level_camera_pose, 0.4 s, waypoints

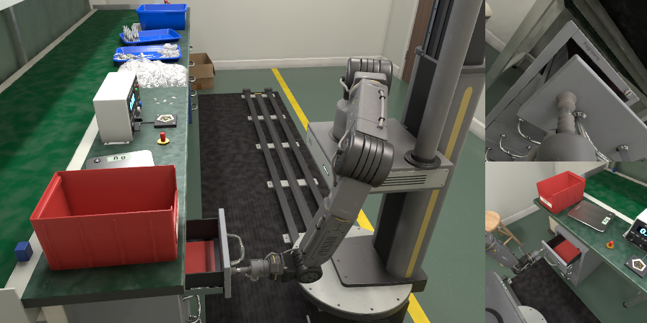R -30 746 684, -99 0 -11, -6 -85 52, 0. Base. Camera 801, 0 52 85, 100 0 0
R493686421401500489494415552000 B500500500

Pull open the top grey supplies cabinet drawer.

R523686424401500489494415552000
